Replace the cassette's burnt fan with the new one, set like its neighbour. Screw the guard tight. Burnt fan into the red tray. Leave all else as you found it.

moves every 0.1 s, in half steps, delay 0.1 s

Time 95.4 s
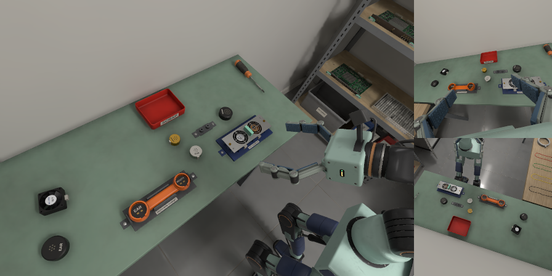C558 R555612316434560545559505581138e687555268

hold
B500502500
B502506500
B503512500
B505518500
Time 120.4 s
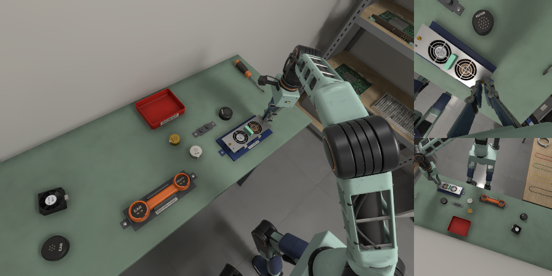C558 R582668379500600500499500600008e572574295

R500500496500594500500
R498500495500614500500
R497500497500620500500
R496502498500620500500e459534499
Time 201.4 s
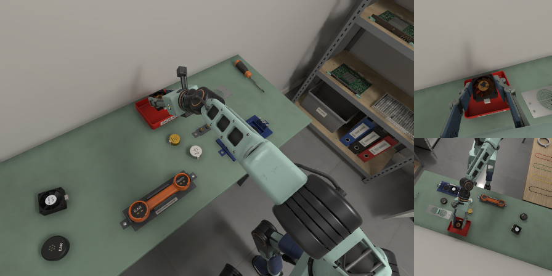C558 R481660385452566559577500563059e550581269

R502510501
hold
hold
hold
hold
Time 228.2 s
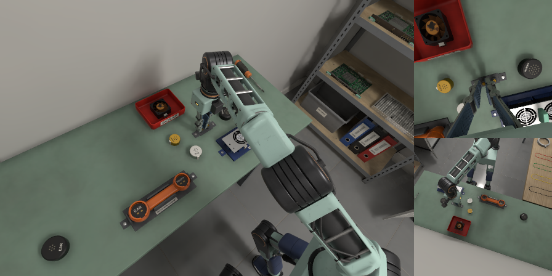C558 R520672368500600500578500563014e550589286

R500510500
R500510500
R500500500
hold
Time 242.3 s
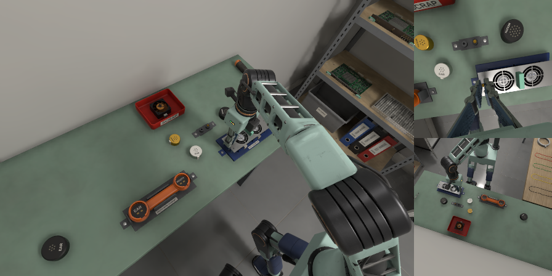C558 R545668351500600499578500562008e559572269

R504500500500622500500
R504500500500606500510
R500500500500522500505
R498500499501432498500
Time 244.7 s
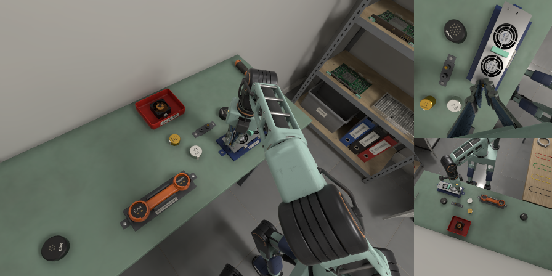C558 R546668351500600500599500484008e550579265

R496500498498384499500
R496502498500380500500
R495502497502380501500
R495502497502382501500
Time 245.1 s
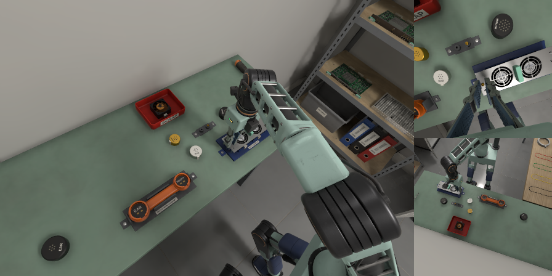C558 R545668351500600499576500565013e557574268

R496502498500380500500
R499502497500398500487
R502502501500480500500
R503502503500568500500
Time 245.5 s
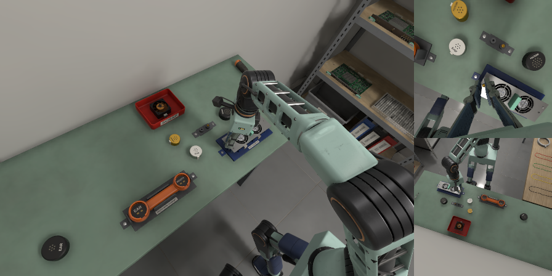C558 R544668350500600500511500599009e565568270

R503502503500612500500
R504502502500622500500e457532484
R504502502500624500500
R504502500500622500500
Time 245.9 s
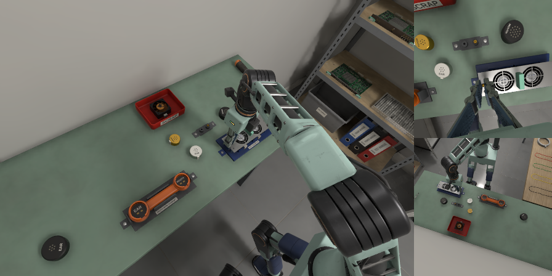C558 R545668351500600500578500562008e559572268

R504502500500622500500
R504502500500606500510
R501500498500524500505
R496500498500434500500
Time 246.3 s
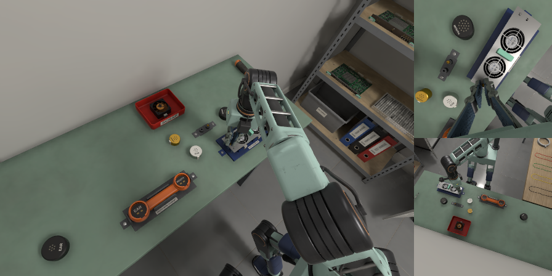C558 R545668351500600500600500492010e551579266

R498502499498392499500
R498502499501384498500
R496502498500382500500e531474510
R495502497500382500500
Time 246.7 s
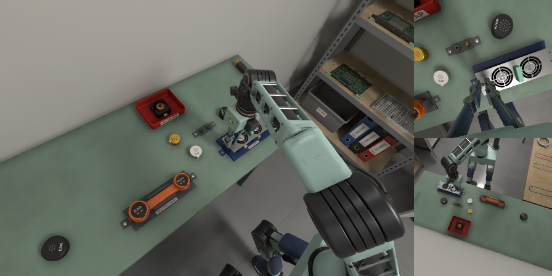C558 R545668351501600500576500565013e557573268

R496502500500380500500
R499502497500396500487
R503502499500480500500
R503502503500570500500
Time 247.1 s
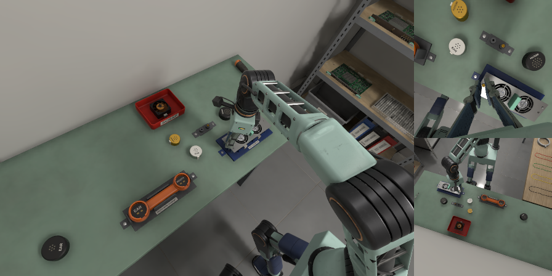C558 R544668350500600500510500599009e564568270

R503502503500612500500
R503502503500622500500
R504502502500622500500
R504502502500622500500e457536483
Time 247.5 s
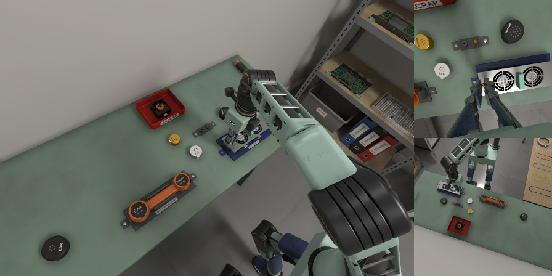C558 R545668351500600499579500562008e559572269

R504502500500622500500
R504502500500606500510
R500502500500522500505
R496500498501434498500
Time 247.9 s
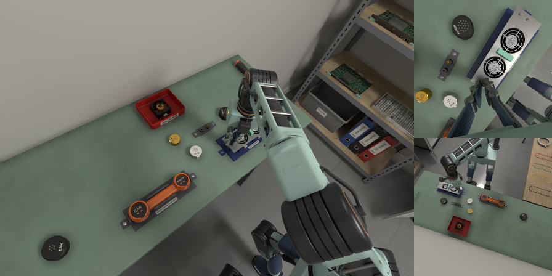C558 R546668351500600500600500492013e551579266

R496502498501390498500
R496502498500382500500
R496502498500382500500
R496502498500382500500
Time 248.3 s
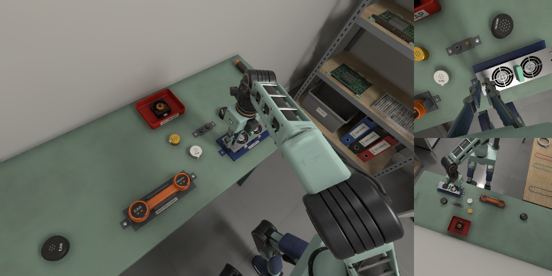C558 R545668351500600500576500565013e557573268

R496502498500380500500
R498502499500394500487
R502502501500480500500e500500500
R503502503500568500500
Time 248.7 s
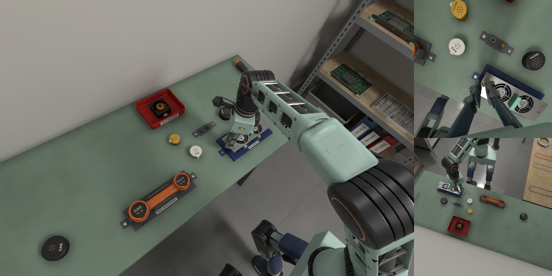C558 R544668350501600500510500599009e565568270

R503502503500614500500
R503502503500622500500
R504502502500622500500
R504502502500622500500
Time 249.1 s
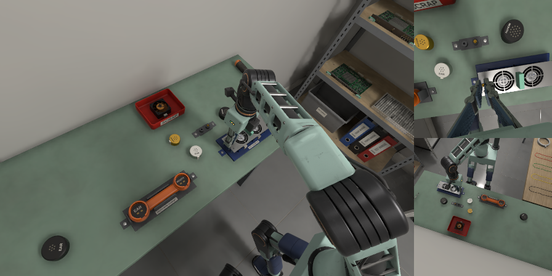C558 R545668351500600499578500562008e558572268

R504502500500622500500
R504502500500612500500
R503502499501572498500
R500502500501528498500
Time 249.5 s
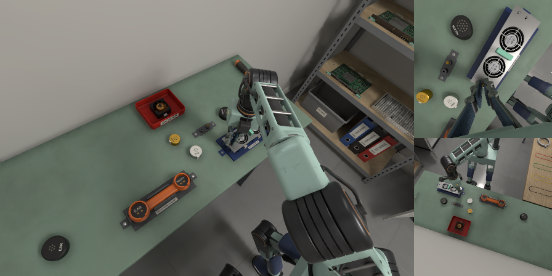C558 R546668351500600500599500485008e551579266

hold
hold
R498502499500454500510
R496500498500404500506e525476507
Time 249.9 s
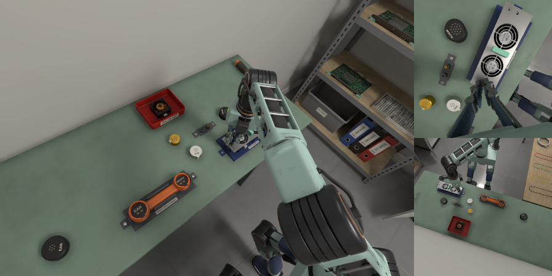C558 R546668351500600500599500484008e550580266

R496500498500382500500
R495502497500382500500
R495502496498382499500
R497502497498380499500
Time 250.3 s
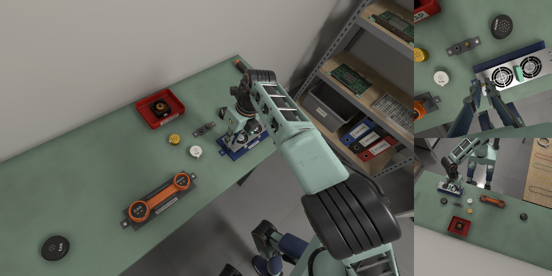C558 R545668351501600500576500565013e557574267

R496502498499380502500
R497502497500396500486
R500502500500480500500
R501504503499570502500
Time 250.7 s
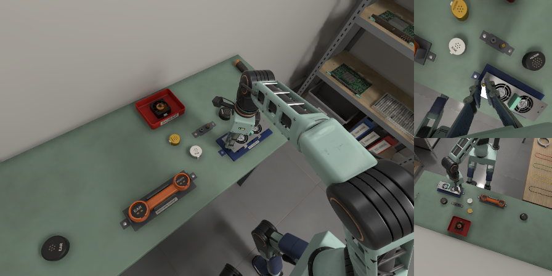C558 R544668350501600500510500599009e564568270

R503502503499612502500
R503502503500622500500e456530482
R504502502501624498500
R504502502501622498500
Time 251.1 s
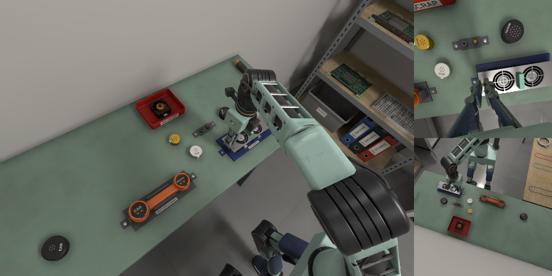C558 R545668351500600499578500562008e559572269

R504502500500622500500
R504502500500606500510
R500502500500524500506
R498500499501434498500
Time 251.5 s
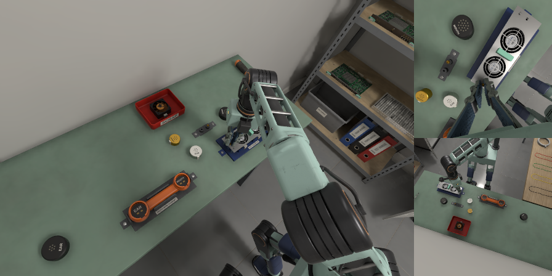C558 R546668351500600500600500492011e551579266

R496502498501390498500
R496502500500382500500
R496502500500382500500
R496502498500382500500e533476511
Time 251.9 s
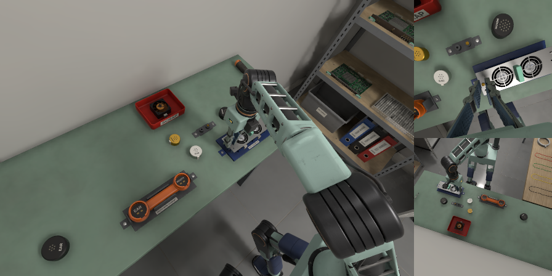C558 R545668351500600499576500565014e557573268

R495502496500380500500
R497502497500398500486
R502502501500480500500
R503504503500570500500
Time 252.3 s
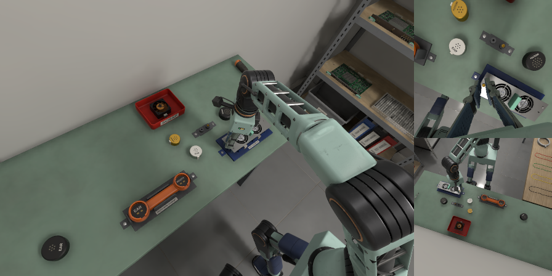C558 R544668350501600500510500599010e564568270

R501502503499612502500
R503502503500620500500
R504502502500622500500
R504502502500622500500e456536482
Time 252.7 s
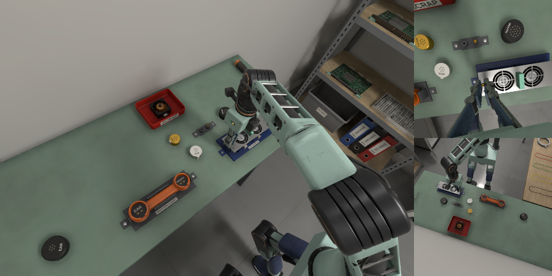C558 R545668351500600499578500562008e559572269

R504502502500622500500
R503502499501604498510
R500502500501522498506
R498502499500434500500
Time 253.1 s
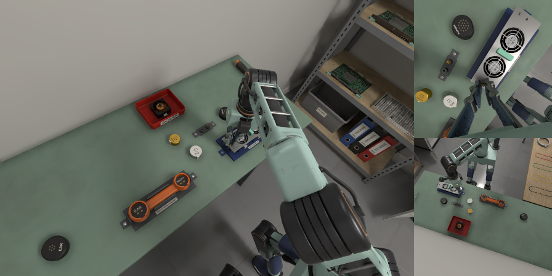C558 R545668351500600500600500492014e551579266

R497502501500392500500
R496502500500382500500
R494502499500380500500
R495502497500380500500
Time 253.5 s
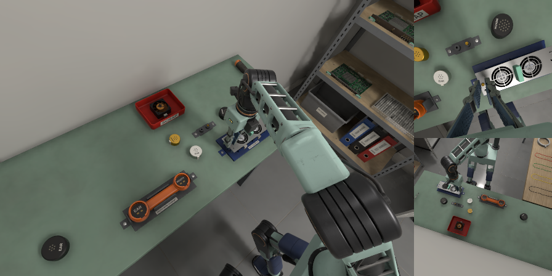C558 R545668351500600499576500565014e557574268

R495502496500382500500
R497502497500396500486
R502502501500480500500
R503504503500568500500e474518490
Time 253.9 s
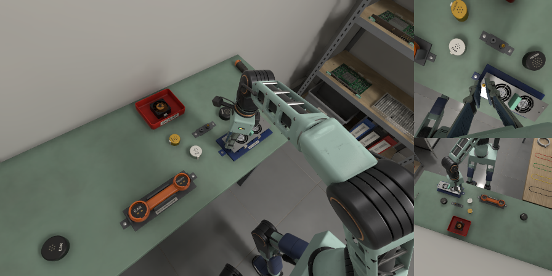C558 R544668350501600500510500599010e565568271

R501502503500612500500
R503502503500622500500
R504502502502622501500
R504502502502622501500
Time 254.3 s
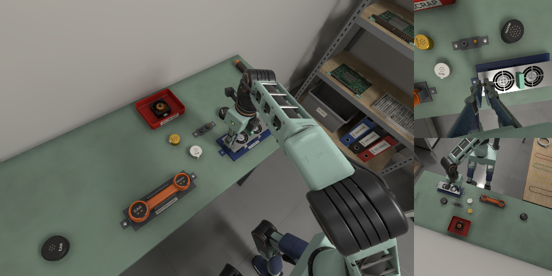C558 R545668351500600499578500562008e558573269

R504502500500622500500
R504502500498612499500
R503502499500572500500
R500502500501528498500
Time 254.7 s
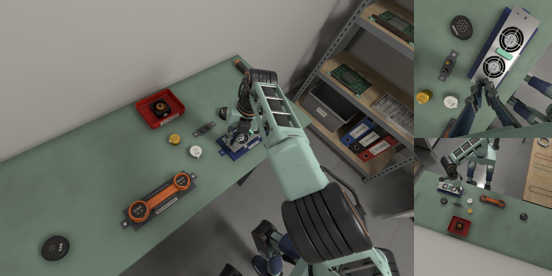C558 R546668351500600500599500485008e551579266

hold
hold
R498502499500452500510
R496500498500402500506e524474509
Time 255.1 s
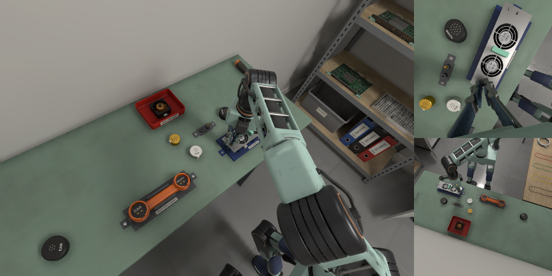C558 R545668351501600500599499484008e550580265

R496500498498384499500
R496502500500380500500
R496502498500382500500
R495502496500382500500
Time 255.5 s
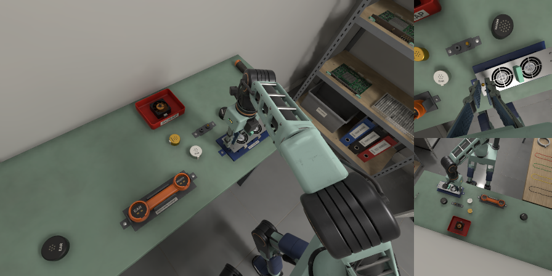C558 R545668351501600500576500565014e556574268

R496502498500380500500
R499502497500398500486
R502502501500482500500
R503504503500570500500
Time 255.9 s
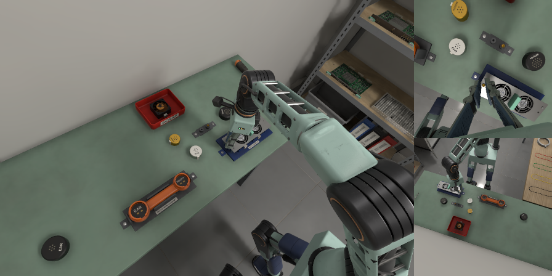C558 R544668350501600500511500599011e564568270

R503502503499612502500
R503502503499620502500e458532485
R504502502500622500500
R504502502501622498500
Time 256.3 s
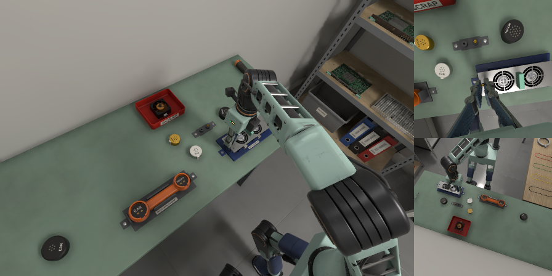C558 R545668351500600499578501562008e558572268

R504502500500622500500
R503502499500604500510
R500502500501522498506
R498502499501434498500
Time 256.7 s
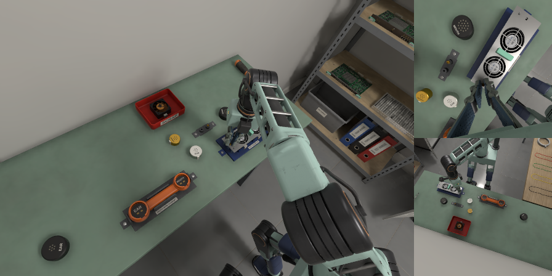C558 R545668351500600500600500491013e551579266

R498502499498390499500
R496502500500382500500
R496502500500380500500
R495502497500382500500
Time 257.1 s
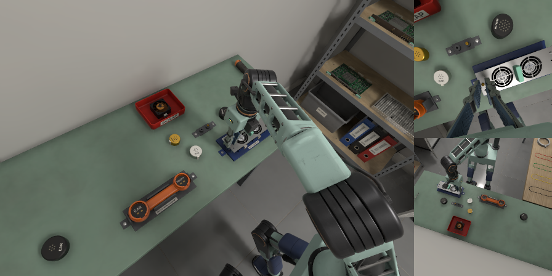C558 R545668351500600500576500565014e557573268

R496502498500382500500e531478510
R497502497500396500486
R502502501500480500500
R503502503500570500500
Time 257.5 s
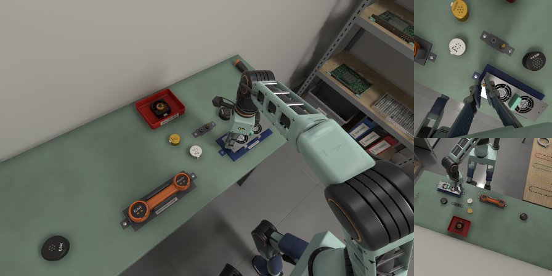C558 R544668350500600500511500599009e564568270

R503502503500612500500
R504502502500622500500
R504502502500624500500
R504502500500622500500
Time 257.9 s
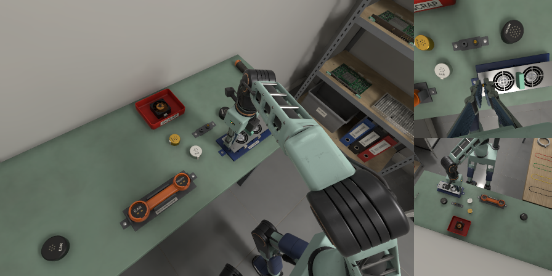C558 R545668351500600500578500562008e558572268

R504502500500622500500
R505502498500606500510
R501502498500522500506e486512496
R496500498499434497500
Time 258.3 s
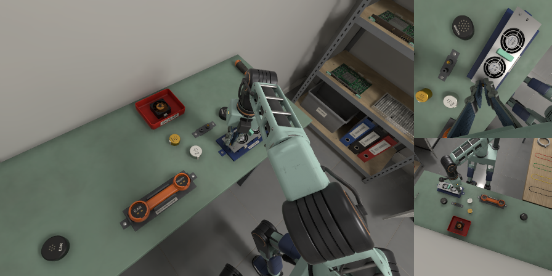C558 R546668351500600500600500492010e551578266

R496502498499392497500
R496502498500382500500
R497502497500382500500
R495502497500380500500
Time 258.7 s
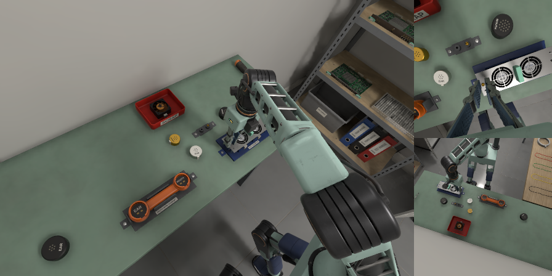C558 R545668351500600500576500565014e556574268

R496502498500380500500
R499502497500398500486
R503502499500482500500
R503504503500570500500
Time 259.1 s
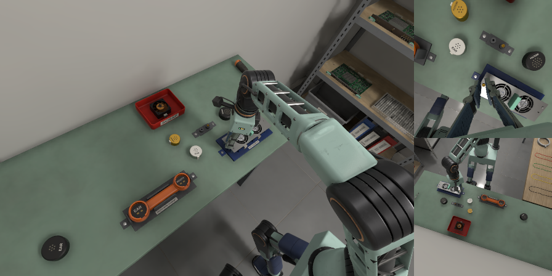C558 R544668350501600500511500599011e564568270

R501502503500610500500e460528486
R503502503500620500500
R503502503500622500500
R504502502500622500500
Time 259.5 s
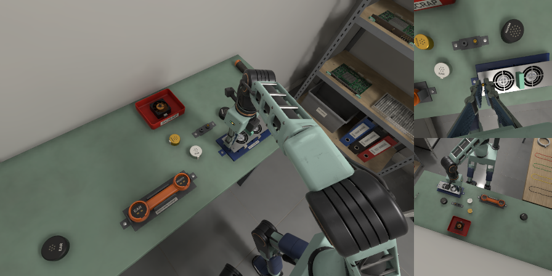C558 R545668351500600499578500562008e558573268

R504502502502622501500
R504502502500614500500
R502502501500572500500
hold
